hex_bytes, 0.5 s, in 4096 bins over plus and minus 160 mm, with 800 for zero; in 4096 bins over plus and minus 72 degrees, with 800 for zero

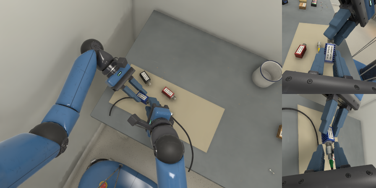R 39 753 206, -16 68 72, 25 -68 69, 26. L 0 768 245, 71 42 -56, -62 0 -78, 24. Base. Camera 871, 0 95 31, 100 0 0

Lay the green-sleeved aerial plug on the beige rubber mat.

7DD859823C067FECCFB8E800800800800800800FFF800800800
